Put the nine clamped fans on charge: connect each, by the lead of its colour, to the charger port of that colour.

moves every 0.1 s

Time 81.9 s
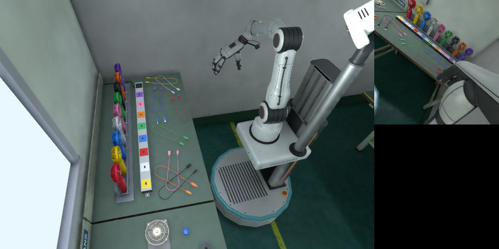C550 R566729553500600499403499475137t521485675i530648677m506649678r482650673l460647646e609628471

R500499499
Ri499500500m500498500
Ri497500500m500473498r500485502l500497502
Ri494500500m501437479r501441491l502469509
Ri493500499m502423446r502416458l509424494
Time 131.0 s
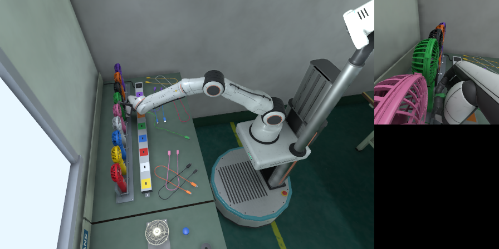C550 R400770494448585499494498600000t520555652i526581656m509564589r486561579l469559572e532673453

Rt506512496i502487494
Rt505511496i502489494
Rt505510497i502489495
Rt505510497i502490495
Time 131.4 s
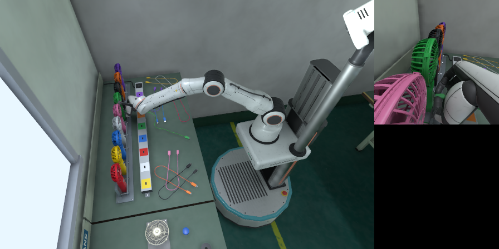C550 R400770494448585499494498600000t521554653i526581656m509564589r486561579l469559572e533673453

R502502500t505508498i502491496
R505501501t504506498i501493496
R509500502t504505498i501494497
R515495503t502505499i500495498
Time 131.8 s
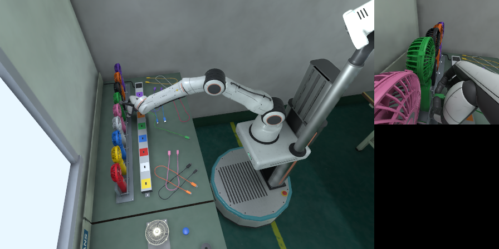C550 R403770494448585499494498600000t523553654i526582657m509564589r486561579l469559572e533671454

R520487503t502504499i500495498
R520480498501499500500i500496498
R518477492502498499500m500500501r499500500
R518482487507496498500m500500502r500500501l501500501
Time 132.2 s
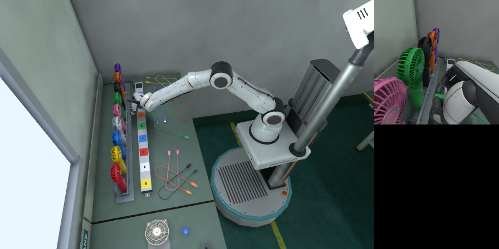C550 R411762493448585500492495600000t523553654i525582657m509564589r486561579l469559572e540661453

R520488485513493498500t502504499r500500502l501499501
R519494485516491498500i501496498m500499502l501499502
R516496488516490499500t501504499m500499502
R514498489515489500500r500499501
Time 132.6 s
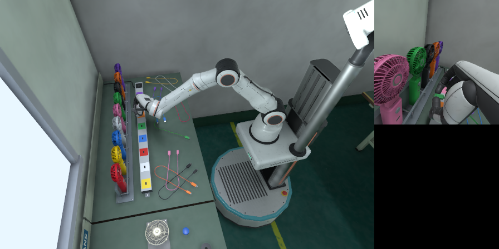C550 R418759488449585513478473594000t524553655i526582657m509563592r486561581l469558574e545654449

R513499490515488500500
R513499490514487501500m500500501r500499501l501500501
R514500491512486502500
R515500491511485503500m500500501
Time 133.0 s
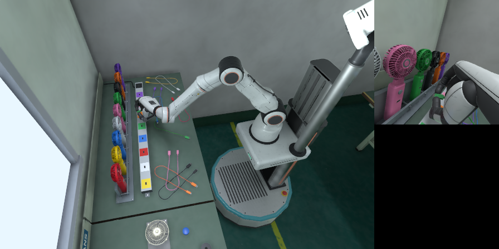C550 R424759484444580519461454580000t524553655i526582657m509563593r486559583l470558575e548651447

R515500490509485503500
R515501490507484503500
R515502491506483503500
R515503491504482503500
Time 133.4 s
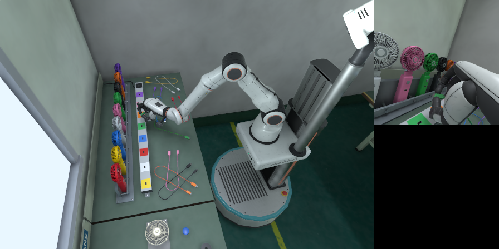C550 R429759480437576514447444564000t524553655i526582657m509563593r486559583l470558575e552648450

R515502491501482503500
R515502491499482503500
R516503491498482503500
R515503491497481502500
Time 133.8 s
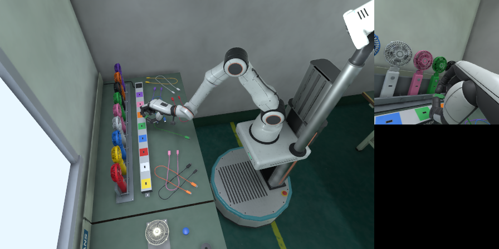C550 R436761474432573495433441545000t523553655i526582657m509563593r486559583l470558575e555646456

R515503492495481501500
R515503493494481501500
R514504493494482500500
R514504492494482499500
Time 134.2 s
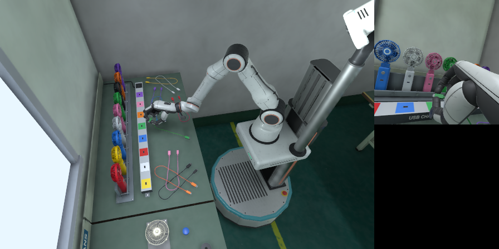C550 R443763468437572471423444530000t524553655i526582657m509563593r486559583l470558575e556647465

R513503492495481499500
R512504494495481498500
R512504494496482497500
R511504494497482496500
